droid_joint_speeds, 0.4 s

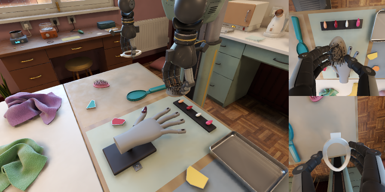R joints 110 25 -112 129 -69 6 -68, 380 -96 928, 0 -3 -100, -18 -98 3, 70, tips 0 -45 145, 23 38 146, 0 43 147, -23 40 147. L joints 122 61 -125 118 -76 11 43, 454 331 962, 1 -3 -100, 20 98 -2, 40, tips 0 29 145, 23 -26 146, 0 -30 147, -23 -26 146. Torso joints 724. Base. Camera 792 620 1252, -45 -65 -61, -81 59 -3

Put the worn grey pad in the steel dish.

[0.00, 0.00, 0.00, -0.01, 0.00, 0.00, -0.01, 0.57, 0.000, 0.000, 0.000, 0.000, 0.000, 0.000, 0.000, 0.000, 0.000, 0.000, 0.000, 0.000, 0.11, 0.55, -0.09, -0.27, -0.27, -0.13, -0.79, 0.80, 0.000, 0.000, 0.000, 0.000, 0.000, 0.000, 0.000, 0.000, 0.000, 0.000, 0.000, 0.000, 0.000, 0.000, 0.000, 0.000]
